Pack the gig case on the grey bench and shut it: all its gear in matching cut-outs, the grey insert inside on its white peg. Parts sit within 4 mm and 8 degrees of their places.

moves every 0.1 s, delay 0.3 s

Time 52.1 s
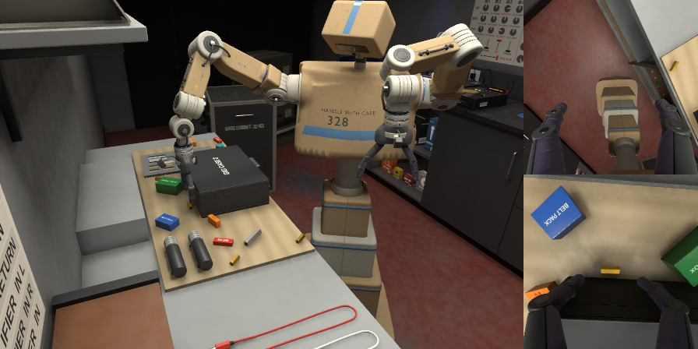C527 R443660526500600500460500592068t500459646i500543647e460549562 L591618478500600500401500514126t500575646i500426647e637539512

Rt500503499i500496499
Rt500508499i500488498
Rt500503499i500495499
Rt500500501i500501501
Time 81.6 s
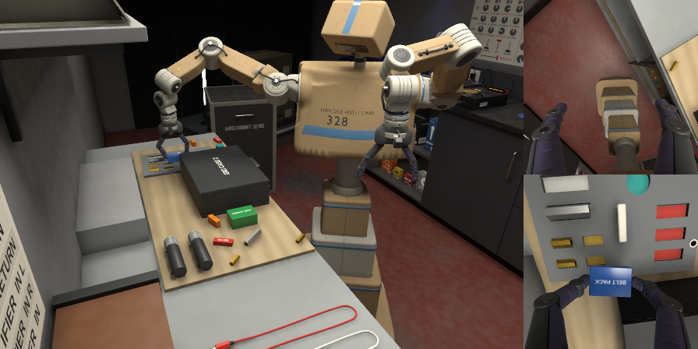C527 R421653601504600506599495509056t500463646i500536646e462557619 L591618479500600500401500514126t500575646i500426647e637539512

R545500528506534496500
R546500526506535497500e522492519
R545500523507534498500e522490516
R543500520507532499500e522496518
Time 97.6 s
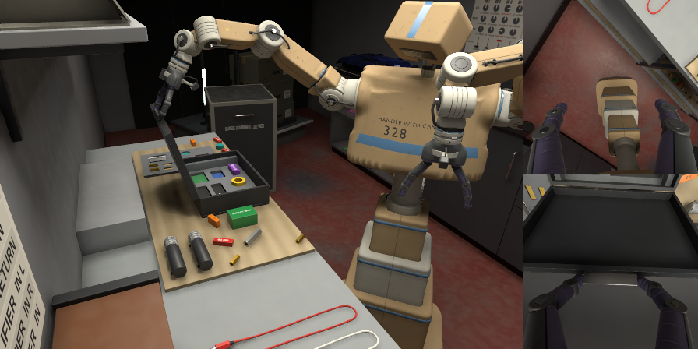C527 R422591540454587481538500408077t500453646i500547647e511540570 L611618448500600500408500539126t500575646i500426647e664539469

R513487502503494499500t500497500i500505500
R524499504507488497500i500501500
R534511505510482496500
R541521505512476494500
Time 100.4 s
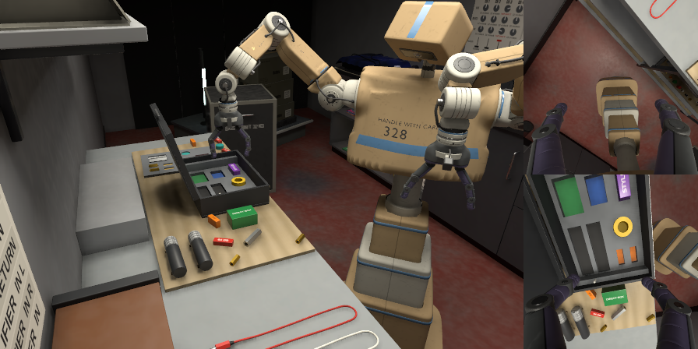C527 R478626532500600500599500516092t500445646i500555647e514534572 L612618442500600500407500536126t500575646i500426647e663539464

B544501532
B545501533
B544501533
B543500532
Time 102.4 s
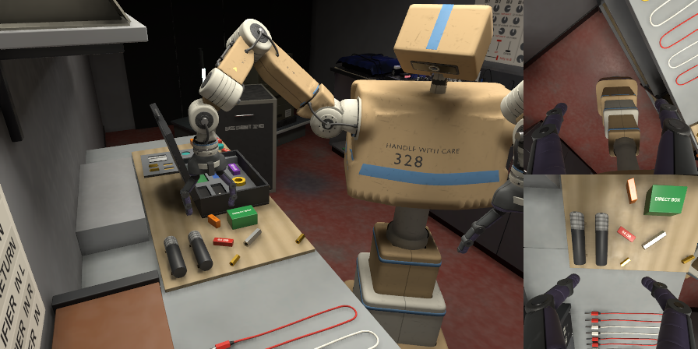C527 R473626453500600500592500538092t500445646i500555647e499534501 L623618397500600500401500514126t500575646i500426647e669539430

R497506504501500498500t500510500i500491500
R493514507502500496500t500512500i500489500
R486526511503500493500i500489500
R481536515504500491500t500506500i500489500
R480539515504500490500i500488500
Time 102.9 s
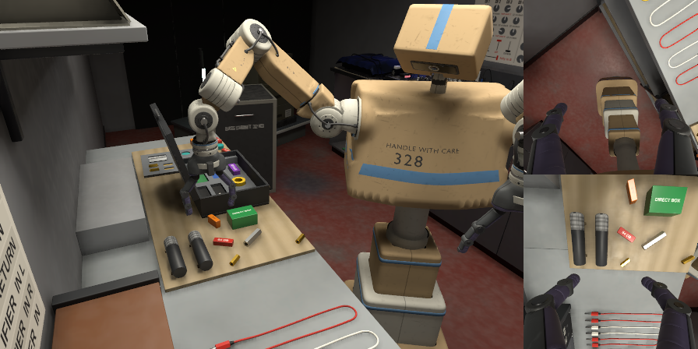C527 R472628454502600501592498538084t500450647i500551647e497536499 L623618397500600500401500514126t500575646i500426647e669539430

R482535514504500491500t500503500i500488500
R487525511502501494500t500506500i500495500
R493514508501501497500t500510500i500495500
R498506505t500505499i500492498
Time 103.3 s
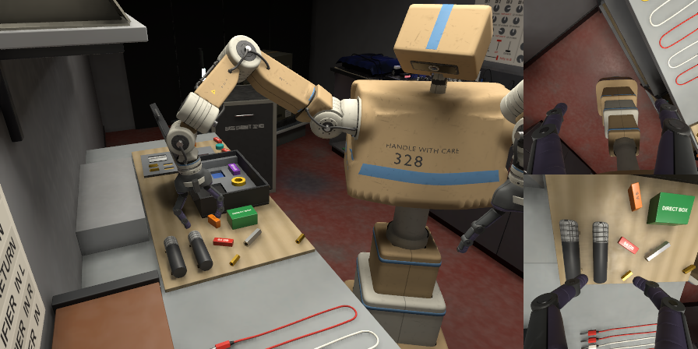C527 R464643460516598507591482538062t500458647i500537647e490548491 L623618397500600500401500514126t500575646i500426647e669539430

Rt500504500i500497500
R501499501t500505499i500493499
R501499501t500511498i500488497
Rt500501500i500502500
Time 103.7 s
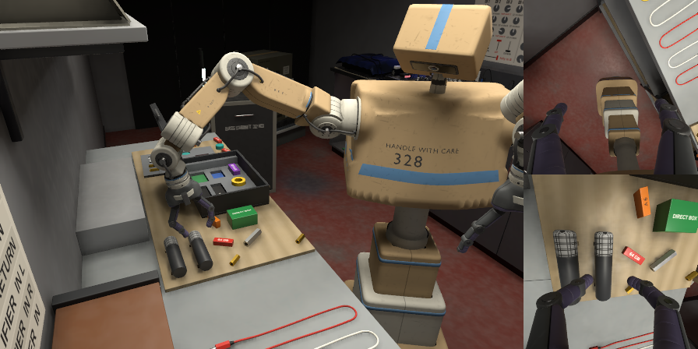C527 R461649462521597508590477536046t500466646i500529646e488552489 L623618397500600500401500514126t500575646i500426647e670539430

hold
hold
hold
hold
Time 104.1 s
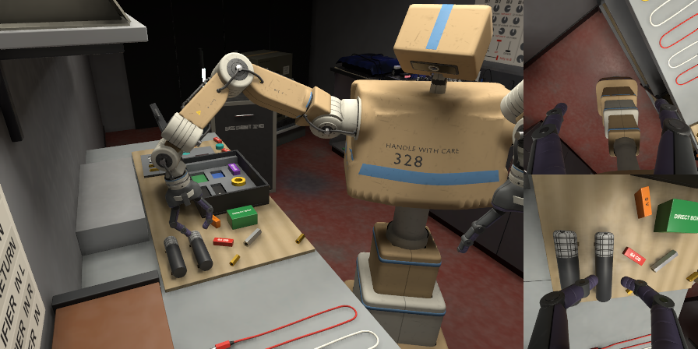C527 R461650462521598508590478536035t500472645i500524645e488552489 L623618397500600500401500514126t500575646i500426647e669539430

R502497501
hold
hold
hold
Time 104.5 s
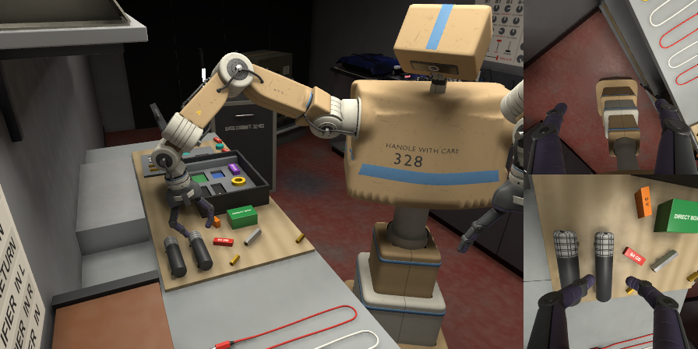C527 R461649462521598508590478536045t500469646i500530646e488552490 L623618397500600500401500514126t500575646i500426647e669539430

R501505500500499500500
R502513499
R502523499
R502528499500500500500
R502526500
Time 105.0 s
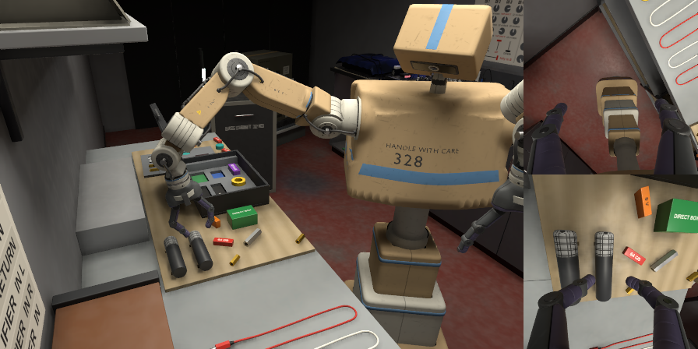C527 R461650462521598508590478537045t500469646i500530646e488552489 L623618397500600500401500514126t500575646i500426647e669539430

R502520501
R502511501
R501505501
R501501501
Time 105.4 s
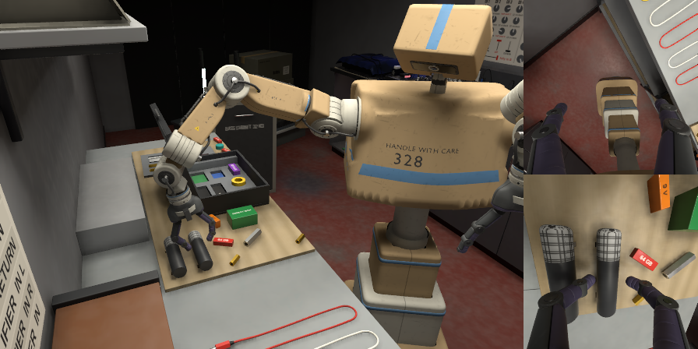C527 R461661461521597509590477537045t500469646i500530646e485559486 L623618397500600500401500514126t500575646i500426647e669539430

hold
hold
hold
Rt500505500i500495500
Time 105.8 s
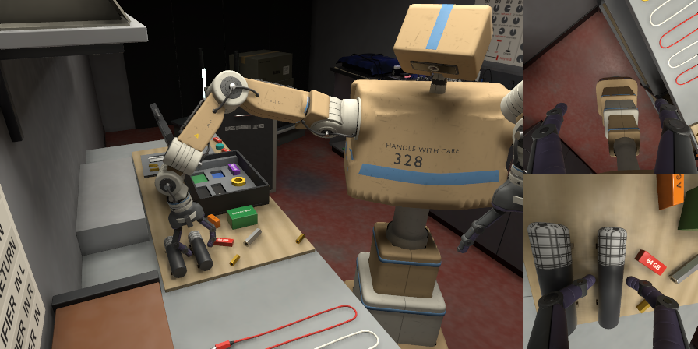C527 R461665461521597509590477537045t500469646i500530646e485562486 L623618397500600500401500514126t500575646i500426647e670539430

hold
Rt500505500
Rt500505500i500496500
Rt500501500i500496500
Rt500505498i500493498
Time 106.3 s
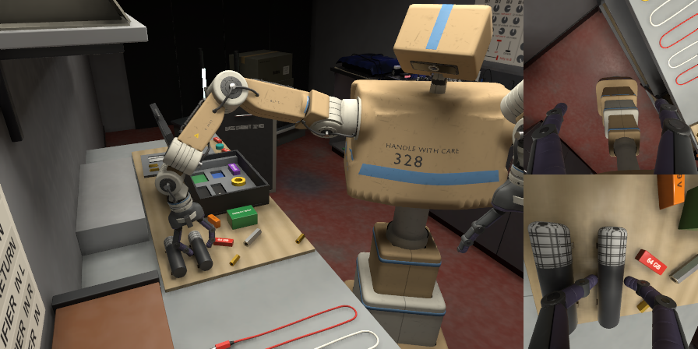C527 R461665461521597509590477537036t500474646i500526646e485562486 L623618397500600500401500514126t500575646i500426647e669539430

Rt500514495i500480493
Rt500522491i500470487
R502497501
R502489501t500521492i500471488
R502480502
R504475508
R505475513500499501500
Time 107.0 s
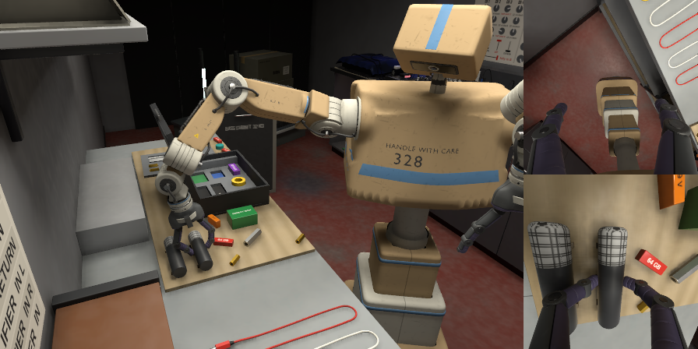C527 R461665461521597509590477537031t500476645i500524646e485562486 L623618397500600500401500514126t500575646i500426647e669539430

R505481513
R504489509
R503495505
hold
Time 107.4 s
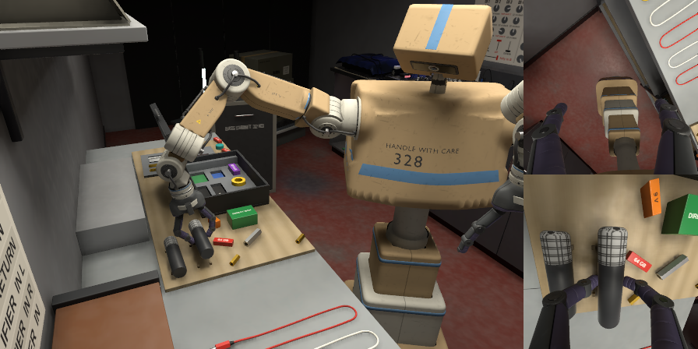C527 R462656465520598508590479538031t500476645i500524646e486554492 L623618397500600500401500514126t500575646i500426647e670539430

hold
hold
R504492509500500501500
R508486520
R513478534499499502500
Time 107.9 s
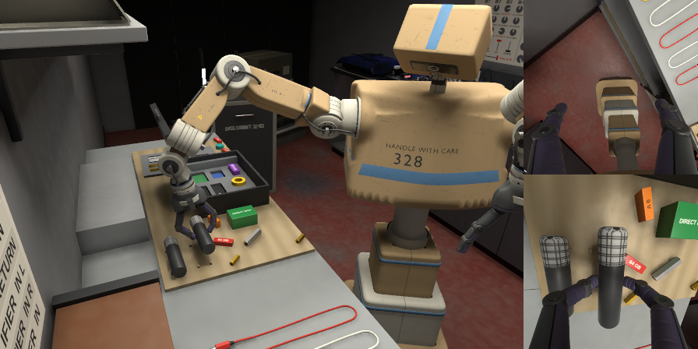C527 R463655466520598509590478538031t500476645i500524646e487554492 L623618397500600500401500514126t500575646i500426647e670539430

R516474546
R517474555499499500500
R516477559499499498500
R513483563498500496500
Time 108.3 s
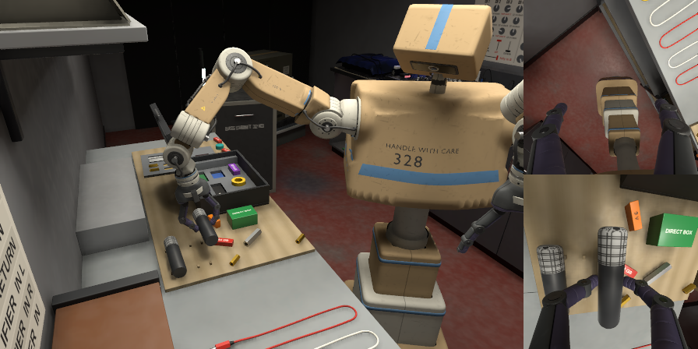C527 R466649475517598508590481539031t500476645i500524646e490546506 L623618397500600500401500514126t500575646i500426647e670539430

R509490566496500496500
R499496566495501500500
R489500565494501506500
R479501561493502514500
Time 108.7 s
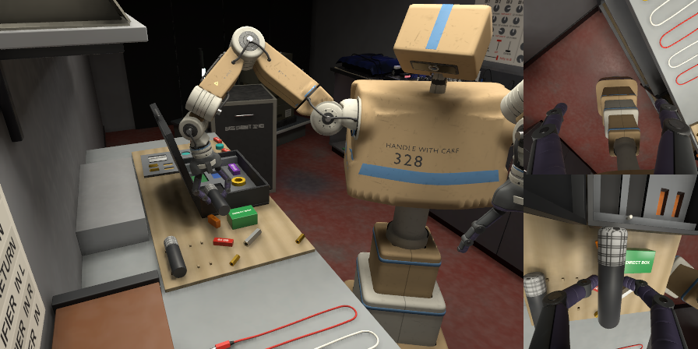C527 R471642496519598506590480540031t500476645i500524646e497539520 L623618397500600500401500514126t500575646i500426647e669539430

R474501555493503520500e524501535
R477503542494503522500e519492515
R485504527496502522500e508484488
R491507517498501519500t500520493e499489483
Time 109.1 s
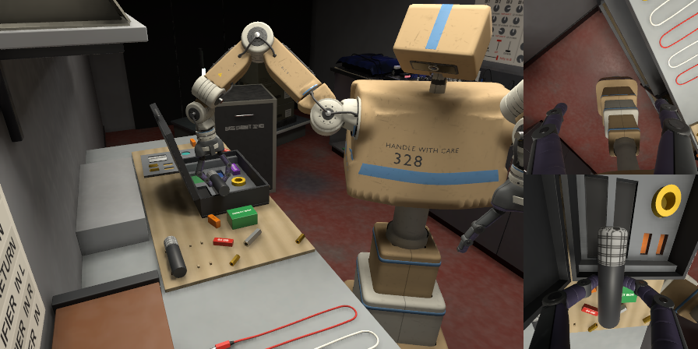C527 R466643525508599494592495539031t500476645i500524646e508538539 L623618397500600500401500514126t500575646i500426647e669539430

R496517511499501514500e490503491
R500525508500500510500e484513497
R501522504e485513499
R501514501
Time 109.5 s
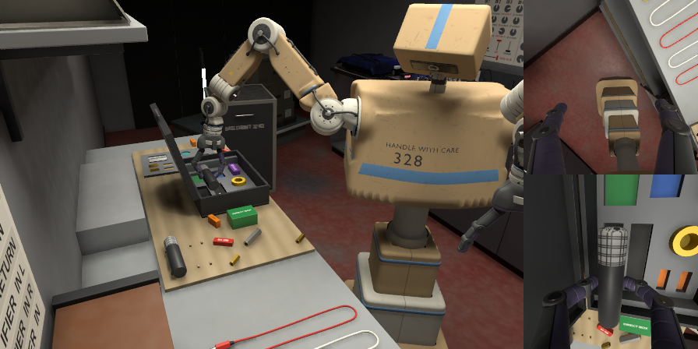C527 R459647536480597489590522537031t500476645i500524646e509535536 L624618397500600500401500514126t500575646i500426647e669539430

R501505499t500519494i500472489
R502500500
Ri500473489
Rt500518493
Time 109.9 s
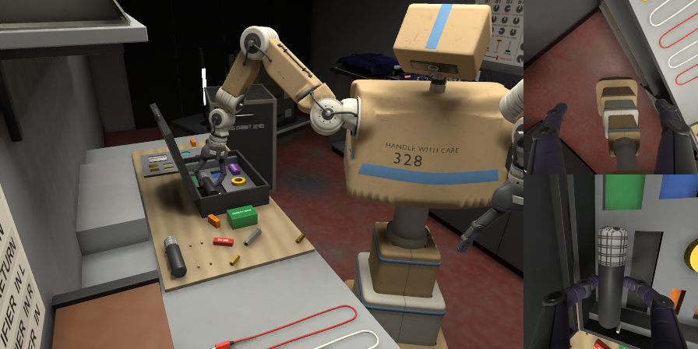C527 R458656537475596489589527537031t500476645i500524646e505539536 L623618397500600500401500514126t500575646i500426647e669539430

Rt500518494i500474490
Rt500517494i500475490
R501498501i500475491
Ri500476491
R501498501t500516494
hold
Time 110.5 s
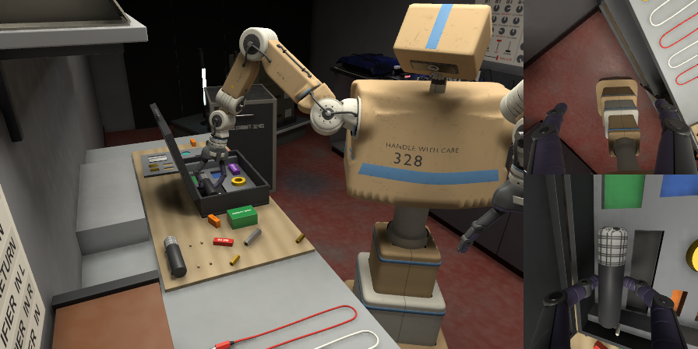C527 R458656537475596490589527537032t500476646i500524646e505539536 L623618397500600500401500514126t500575646i500426647e669539430

R501498500
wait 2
R501502501
R501506500
R501508500
R501507500
R501504501
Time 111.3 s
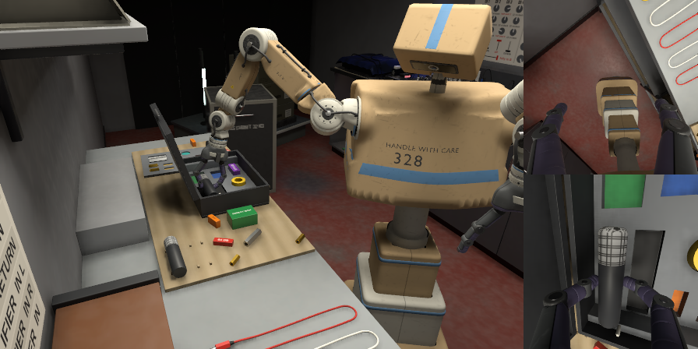C527 R458657537475596490589527537032t500476646i500524646e504541537 L623618397500600500401500514126t500575646i500426647e669539430

hold
R502498501
hold
hold
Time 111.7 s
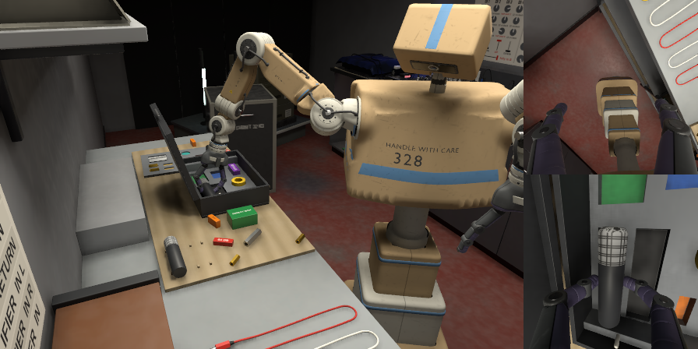C527 R458660537475596490589527537032t500476646i500524646e502543537 L623618397500600500401500514126t500575646i500426647e669539430

hold
R501499501t500508498i500487497
Rt500501500i500499500
Rt500498500i500502500
Rt500496500i500503500
hold
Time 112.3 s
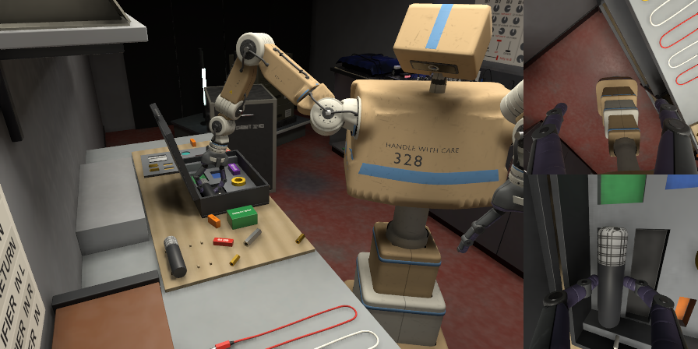C527 R458661537475596490589527537032t500476646i500525646e502543537 L623618397500600500401500514126t500575646i500426647e669539430

Ri500502500
hold
hold
R501493500
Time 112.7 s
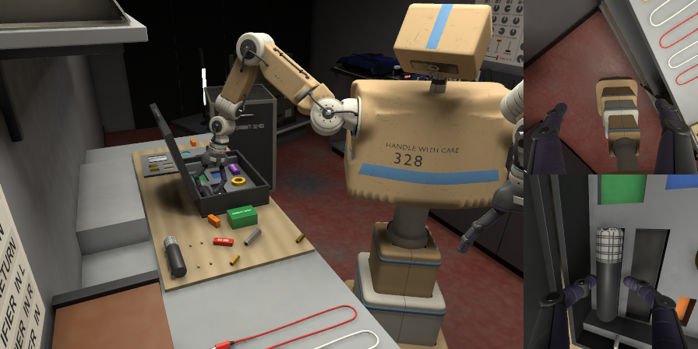C527 R458660537474596490589528537039t500471646i500527646e502543537 L623618397500600500401500514126t500575646i500426647e669539430

R501484500
R502476500499500500500
R503473499i500501500e510483489
R507474491498499497500
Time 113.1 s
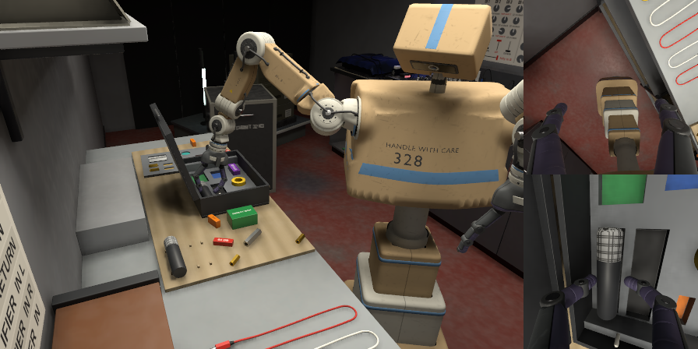C527 R458659537475596490589527537040t500471646i500528646e503542537 L623618397500600500401500514126t500575646i500426647e669539430

R513477476497497493500t500499500
R520482461495495489500
R523486450494494487500
R521493445495495486500
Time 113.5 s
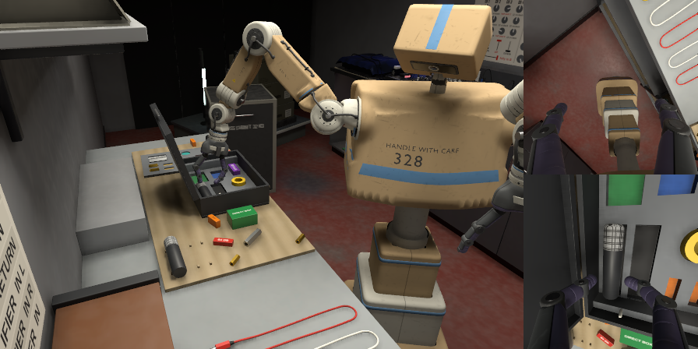C527 R461648532479597487589524538041t500471646i500528646e508533531 L623618397500600500401500514126t500575646i500426647e669539430

R516505443496497488500
R507513441499500491500
R497514438504503496500
R487509439508505501500
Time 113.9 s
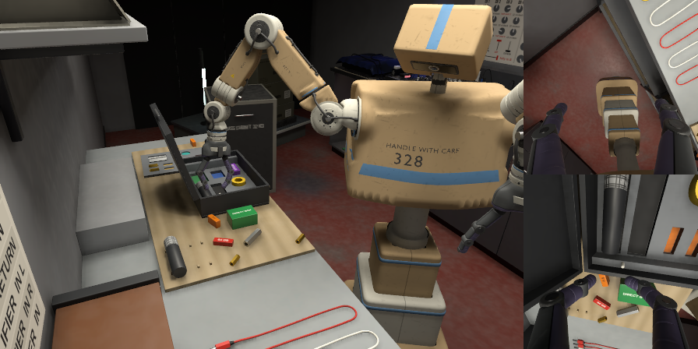C527 R468645513496598481590512542042t500470646i500529646e508530524 L623618397500600500401500514126t500575646i500426647e669539430

R481503439511505504500
R475498441509503504500
R470496444506501501500
R467496449504500499500e487524456
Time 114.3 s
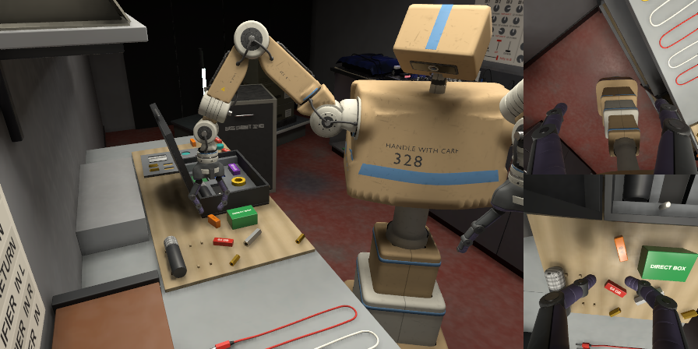C527 R466651487499599489592505538042t500470646i500529646e500534511 L623618397500600500401500514126t500575646i500426647e669539430

R468496453503499499500
R474497462502499499500
R483497474
R491497487
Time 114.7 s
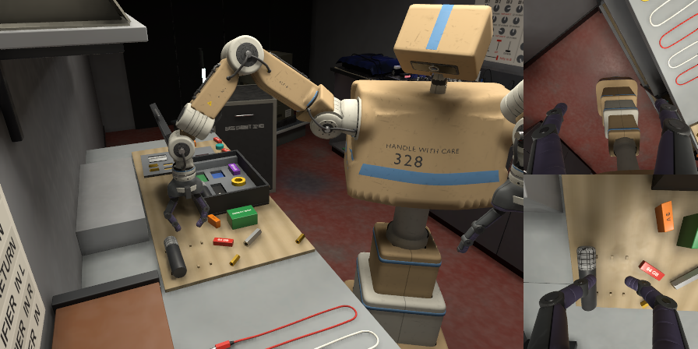C527 R451650463499600500593501537042t500470646i500529646e494543488 L623618397500600500401500514126t500575646i500426647e669539430

R497496495
R499497499
hold
hold
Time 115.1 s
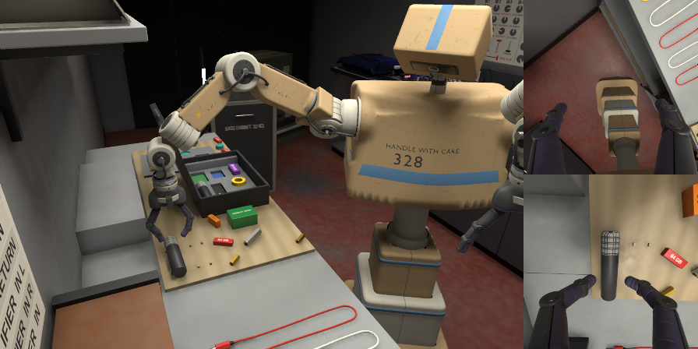C527 R446650455500600500593500538042t500470646i500529646e492548482 L623618397500600500401500514126t500575646i500426647e670539430

hold
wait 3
R502497502
hold
hold
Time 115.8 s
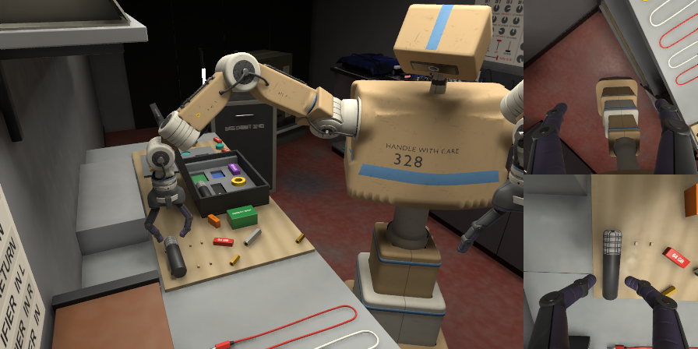C527 R445649455500600500593500538042t500470646i500529646e492548482 L623618397500600500401500514126t500575646i500426647e669539430

hold
R501505501t500496500i500505500
R501513501
R502523500500500499500
R502529501
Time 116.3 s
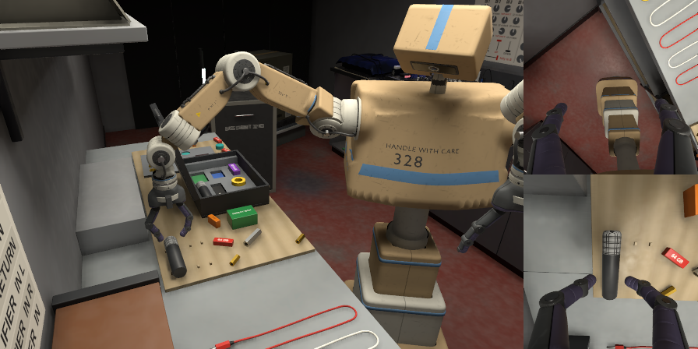C527 R445649455500600500593500538042t500470646i500529646e492549482 L623618397500600500401500514126t500575646i500426647e669539430

R501526501
R501520501
R502511501
R502505501
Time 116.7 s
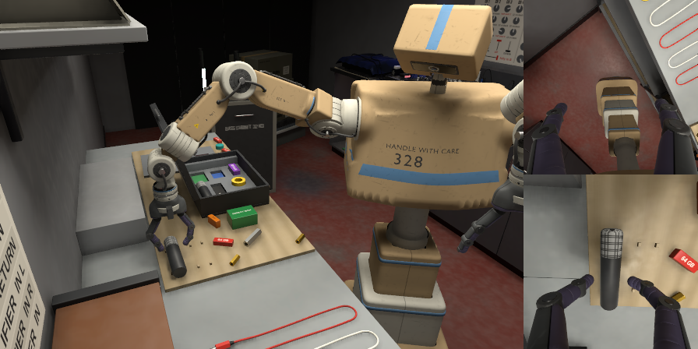C527 R445660455501600500593499538050t500466646i500533646e489556480 L623618397500600500401500514126t500575646i500426647e669539430

hold
hold
R501498501
hold
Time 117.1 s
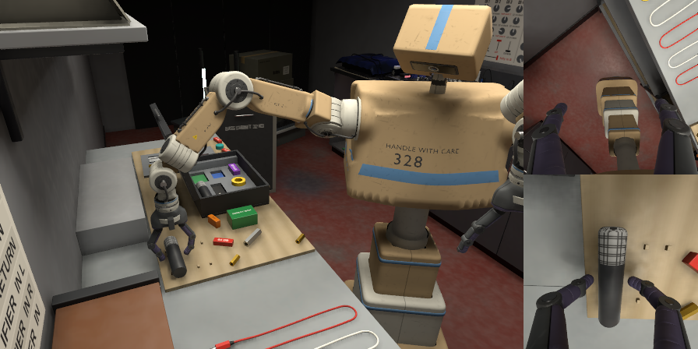C527 R445665455501600500593499538050t500466646i500533646e488559479 L623618397500600500401500514126t500575646i500426647e670539430

Rt500506500i500494500
Rt500502500i500497500
Rt500510498i500485497
Rt500505500i500495500
Ri500496500
Rt500502500i500497500
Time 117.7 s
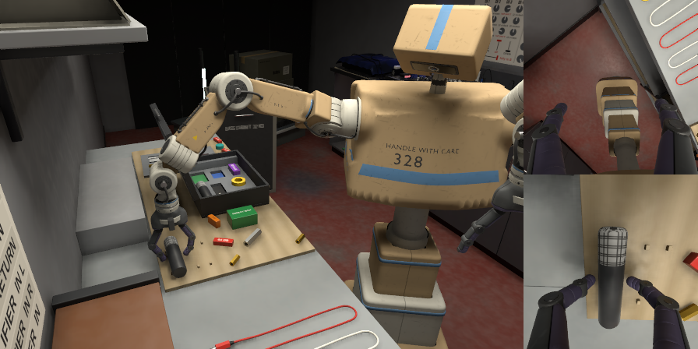C527 R445665455501600500593499538044t500470646i500530647e488559480 L623618397500600500401500514126t500575646i500426647e669539430

Rt500511497i500482495
Rt500520493i500470488
R501497501t500522491i500467485
R501490501t500523491i500467485
R502481502t500522492i500469487
R507476507t500520492i500470487
